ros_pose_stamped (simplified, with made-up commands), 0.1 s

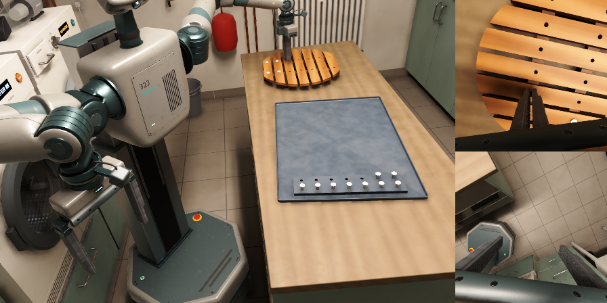R 403 -450 244, 0 0 -100, 0 -100 0, 128. L 132 824 53, 1 0 -100, 79 -61 1, 6. Base. Camera 901 -672 791, -51 62 -60, 82 56 -12
right_pose: {position: {x: 0.4026, y: -0.4498, z: 0.2436}, orientation: {x: -1.000, y: 0.000, z: 0.001, w: 0.000}}
right_gripper: {position: 0.1280}
left_pose: {position: {x: 0.1325, y: 0.8242, z: 0.0531}, orientation: {x: 0.898, y: 0.439, z: 0.003, w: 0.002}}
left_gripper: {position: 0.0056}
base: {forward: 0.0000, left: 0.0000, turn_left: 0.000}

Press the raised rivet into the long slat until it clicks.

right_pose: {position: {x: 0.4023, y: -0.4497, z: 0.2436}, orientation: {x: -1.000, y: 0.000, z: 0.001, w: 0.001}}
left_pose: {position: {x: 0.1320, y: 0.8240, z: 0.0539}, orientation: {x: 0.899, y: 0.439, z: 0.003, w: 0.002}}
left_gripper: {position: 0.0161}
base: {forward: 0.0000, left: 0.0001, turn_left: 0.000}
